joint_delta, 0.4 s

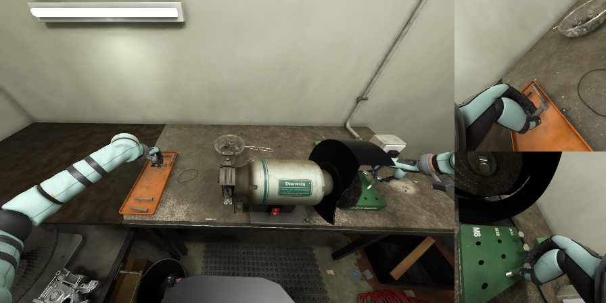R joints 15 75 -3 76 120 -77 -23, 457 -539 105, 3 -2 -100, 86 52 2, 9, tips 13 29 104, 18 49 105, 4 52 105. L joints 38 59 -35 96 71 -75 60, 542 315 55, -3 -6 -100, -100 -1 3, 5, tips 13 -30 104, 17 -48 105, 4 -48 105. Torso joints 324. Base. Head 2 40. Camera 103 3 551, 73 2 -68, 3 -100 0

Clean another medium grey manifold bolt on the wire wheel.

R500500500500500500500491t499509497i499498499m500494497 L500500500500500500500495t501487496i500508498m500504498 B500500500
